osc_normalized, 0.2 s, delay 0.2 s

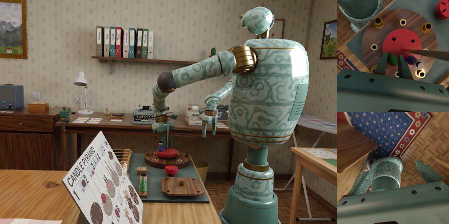R 370 -173 85, 0 1 -100, 0 -100 -1, 110. L 375 241 90, -38 4 -92, 18 98 -3, 26. Base. Camera -486 1351 483, 61 -78 -15, -78 -62 5

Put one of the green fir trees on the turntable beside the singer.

[0.000, 0.000, 0.000, 0.000, 0.000, 0.000, -1.00, -0.006, 0.001, -0.022, 0.000, 0.000, 0.000, 0.99, 0.000, 0.000, 0.000]
